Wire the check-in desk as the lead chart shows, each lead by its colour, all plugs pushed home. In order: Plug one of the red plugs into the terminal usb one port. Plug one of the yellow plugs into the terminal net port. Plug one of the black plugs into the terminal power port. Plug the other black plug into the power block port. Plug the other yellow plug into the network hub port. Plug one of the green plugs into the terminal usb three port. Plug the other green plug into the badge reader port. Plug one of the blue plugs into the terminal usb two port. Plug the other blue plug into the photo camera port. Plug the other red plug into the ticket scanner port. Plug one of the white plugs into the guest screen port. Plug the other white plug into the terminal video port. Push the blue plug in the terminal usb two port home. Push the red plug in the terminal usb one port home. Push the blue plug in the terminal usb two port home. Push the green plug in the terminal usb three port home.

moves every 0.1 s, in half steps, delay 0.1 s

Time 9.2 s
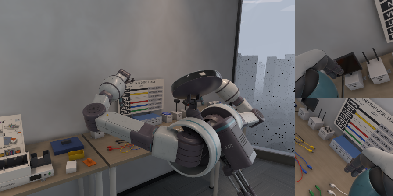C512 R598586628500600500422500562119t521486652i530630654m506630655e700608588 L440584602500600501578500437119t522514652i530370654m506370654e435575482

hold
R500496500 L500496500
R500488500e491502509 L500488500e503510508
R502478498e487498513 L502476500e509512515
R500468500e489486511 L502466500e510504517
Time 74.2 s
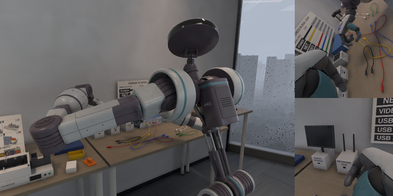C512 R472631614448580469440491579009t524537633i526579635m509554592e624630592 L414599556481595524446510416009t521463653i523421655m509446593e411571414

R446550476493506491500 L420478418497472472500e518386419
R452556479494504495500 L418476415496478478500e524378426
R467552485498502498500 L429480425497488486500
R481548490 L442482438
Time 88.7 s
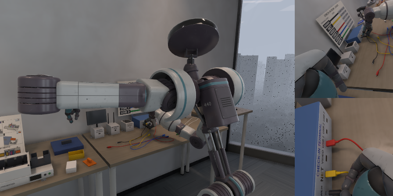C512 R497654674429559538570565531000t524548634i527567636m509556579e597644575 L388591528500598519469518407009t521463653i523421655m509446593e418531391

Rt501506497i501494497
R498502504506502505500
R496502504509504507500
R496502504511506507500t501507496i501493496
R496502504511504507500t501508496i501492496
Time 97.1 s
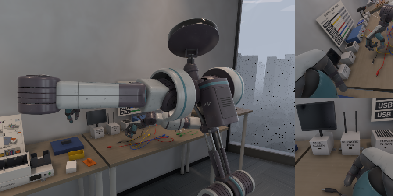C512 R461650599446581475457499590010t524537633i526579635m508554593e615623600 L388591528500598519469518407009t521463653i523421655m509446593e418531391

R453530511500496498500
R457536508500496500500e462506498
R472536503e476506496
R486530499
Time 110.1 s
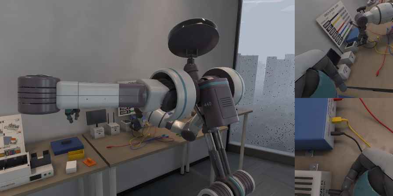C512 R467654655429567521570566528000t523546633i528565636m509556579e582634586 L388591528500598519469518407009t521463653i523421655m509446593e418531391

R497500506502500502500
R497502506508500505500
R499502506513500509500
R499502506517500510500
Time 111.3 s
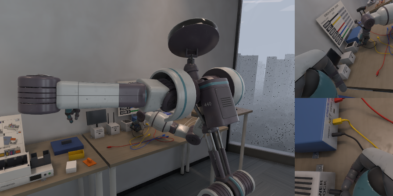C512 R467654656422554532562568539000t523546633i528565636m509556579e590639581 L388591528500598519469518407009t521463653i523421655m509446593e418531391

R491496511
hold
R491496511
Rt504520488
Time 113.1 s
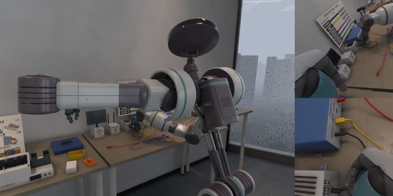C512 R466653657422553532562568539001t524543633i527573635m509555587e588638581 L388591528500598519469518407009t521463653i523421655m509446593e418531391

R515488493t500498500i500502500m500500504
R528474485
R539448468502498500500e536504502
R545424452504492498500e543500508
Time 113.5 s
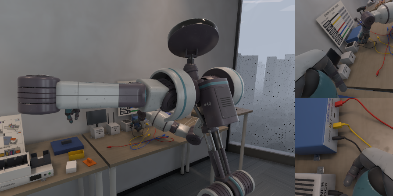C512 R471647653421553532562568540008t524538634i526578635m509554593e593639581 L388591528500598519469518407009t521463653i523421655m509446593e418531391

R537422447511476495500e555494518
R529434449519458492500e569486529
R531454451523446488500e587478533
R537470455525442488500e599474530
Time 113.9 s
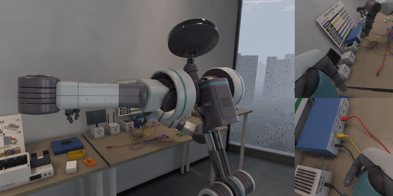C512 R478634643418554520554560559008t524538634i526578635m509554593e603638584 L388591528500598519469518407009t521463653i523421655m509446593e418531391

R539484456527440489500e608468529
R540492458527440489500e610462527
R538498460527438489500e606454527
R538500462527438489500e602448526
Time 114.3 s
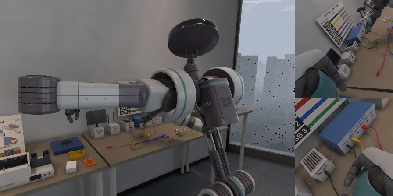C512 R486632632421561497528540587008t524538634i526578635m509554593e624632591 L388591528500598519469518407009t521463653i523421655m509446593e418531391

R538504462525438488500e596442526
R538504464525438488500e588438525
R540506464527438489500e582434524
R540510462527438489500e574432524
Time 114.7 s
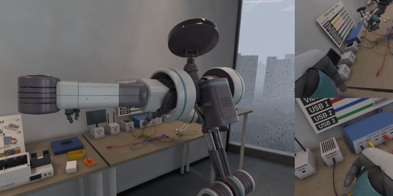C512 R496633622435572475483518597008t524538634i526578635m509554593e647617598 L388591528500598519469518407009t521463653i523421655m509446593e418531391

R538512460527440489500e564432523
R538514458525440488500
R543524454525442488500
R543532456523446490500
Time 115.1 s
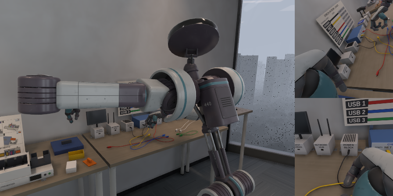C512 R505637612455583468444502583008t524538634i526578635m509554593e659603602 L388591528500598519469518407009t521463653i523421655m509446593e418531391

R536544463517458492500
R525550474511472495500
R511546487
R504534496500496498500
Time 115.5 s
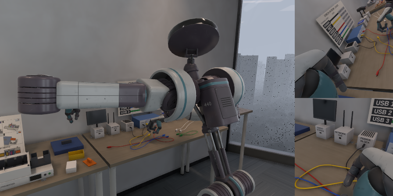C512 R511646607466588467427497569008t524538634i526578635m509554593e664600601 L388591528500598519469518407009t521463653i523421655m509446593e418531391

R500518500
R500506500
hold
hold
R494504495500498500500
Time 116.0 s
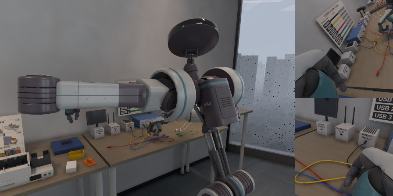C512 R511650606467588467427498568008t524538634i526578635m509554593e664601601 L388591528500598519469518407009t521463653i523421655m509446593e418531391

R489512489500494500500
R484524480500488500500
R479532474500484502500
R480536476500486502500
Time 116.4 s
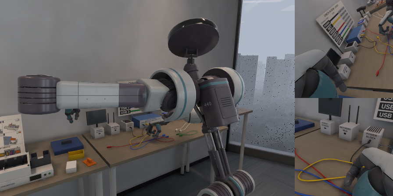C512 R509652604469588466424498565008t524538634i526578635m509554593e662602601 L388591528500598519469518407009t521463653i523421655m509446593e418531391

R488534483498492500500e486510503
R493524491
R496514496500500500500
R500506498
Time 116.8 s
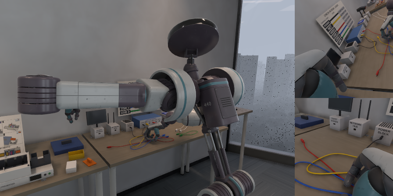C512 R506659600471588463419498559008t524538634i526578635m509554593e658605601 L388591528500598518469518407009t521463653i523421655m509446593e418531391

hold
hold
R500502500
hold
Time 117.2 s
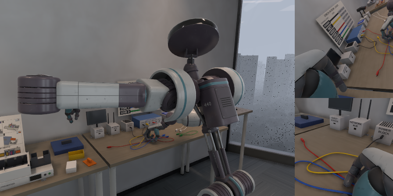C512 R506660600471588463420498559008t524538634i526578635m509554593e658606601 L388591528500598519469518407009t521463653i523421655m509446593e418531391

hold
hold
R500504500
R500506500
R500508500
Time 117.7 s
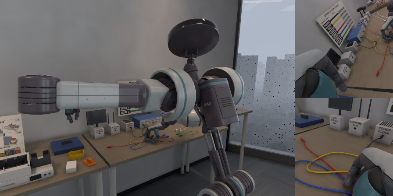C512 R506661600471588463420498559008t524538634i526578635m509554593e658606601 L388591528500598519469518407009t521463653i523421655m509446593e418531391

R500506500
R500506500
R500506500
R500508500
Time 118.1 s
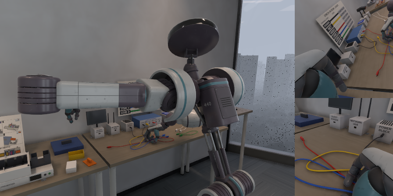C512 R506662600471588463420498559008t524538634i526578635m509554593e658607600 L388591528500598519469518407009t521463653i523421655m509446593e418531391

R500508500
R500500500
hold
hold
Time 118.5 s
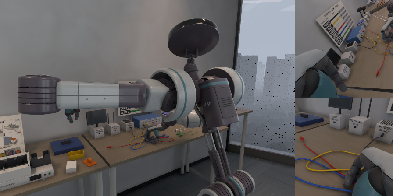C512 R506662600470588463420498559008t524538633i527578635m509554593e658607600 L388591528500598519469518407009t521463653i523421655m509446593e418531391

Ri499500500
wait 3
Rt500502500i500499501
Rt500505500i500495501
Ri501495500
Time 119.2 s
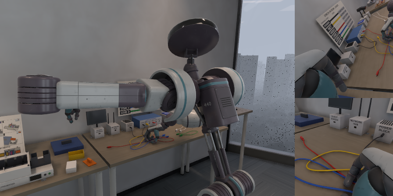C512 R506662600470588463420498559007t524539634i526578636m509554593e658607600 L388591528500598519469518407009t521463653i523421655m509446593e418531391

Rt500504500i501494500
Rt500503500i501494500
Rt500503500
Rt500503500i501494500
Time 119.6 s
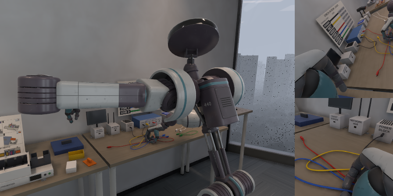C512 R506662600471588463420498559000t524544634i527570636m509554593e658607600 L388591528500598519469518407009t521463653i523421655m509446593e418531391

Rt500504500i501494499
Rt500504500i501494499
Rt500505499
Rt500501499i500498499
Rt500504497i500496497m500500498
